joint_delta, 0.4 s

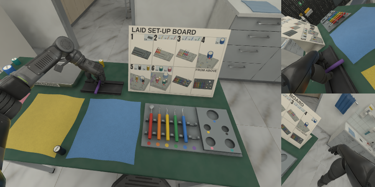R joints 22 101 0 108 95 -69 19, 410 -456 265, 0 0 -100, 100 0 0, 96, tips 15 -12 123, 21 106 124, 4 106 125, -13 107 122, -28 104 102. L joints 66 45 -58 67 104 -83 -76, 527 271 24, 0 0 -100, 0 100 0, 8, tips 15 -30 124, 15 -64 126, 7 -44 74, -10 -40 66, -22 -40 59. Torso joints 283. Base. Head 6 49. Camera 93 7 517, 62 7 -78, 10 -100 -1

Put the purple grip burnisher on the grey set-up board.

L500500500500500500500494t500496500i501507500m500500500r500500499l500500500 B500500500 E501500
